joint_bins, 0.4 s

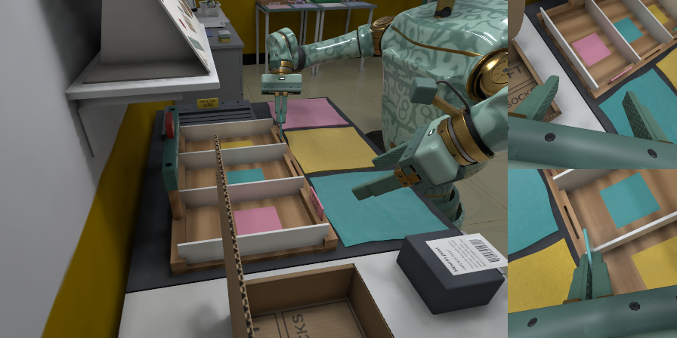R joints 83 29 -58 105 109 -96 22, 545 -24 133, 15 55 -82, 96 -27 0, 3. L joints 54 80 -14 100 138 -93 -2, 533 404 233, 47 -52 -71, -74 -67 1, 83. Torso joints 189. Base. Camera 800 751 522, -18 -80 -57, -97 23 -1

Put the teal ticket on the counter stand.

132 85 122 94 131 122 101 0 128 128 128 128 128 128 128 193 128 128 128 128
